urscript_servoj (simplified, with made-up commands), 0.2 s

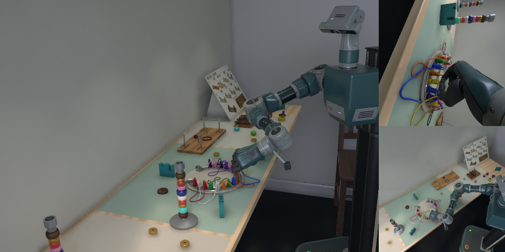R joints 70 5 -92 95 13 -102 40, 554 78 46, 36 -64 -68, 88 47 2, 0, tips 18 40 106, 20 49 107, 6 45 62, -10 43 56, -22 42 51. Torso joints 625. Base. Camera 937 1401 699, -15 -94 -32, -98 18 -6
servoj([1.2187, 0.0841, -1.6096, 1.6501, 0.2288, -1.7885, 0.7025])
rq_move(255)
set_thumb([0.018, 0.040, 0.106])
set_index([0.020, 0.049, 0.107])
set_middle([0.006, 0.045, 0.062])
set_ring([-0.010, 0.043, 0.056])
set_little([-0.022, 0.042, 0.051])
set_torso([0.625])
set_base([0.000, 0.000, 0.0000])

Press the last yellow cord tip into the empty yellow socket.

servoj([1.2138, 0.0852, -1.6174, 1.6456, 0.2285, -1.7851, 0.7027])
set_thumb([0.022, 0.065, 0.088])
set_index([0.026, 0.027, 0.087])
set_middle([0.006, 0.046, 0.062])
set_little([-0.021, 0.042, 0.051])
set_base([0.000, 0.000, -0.0001])
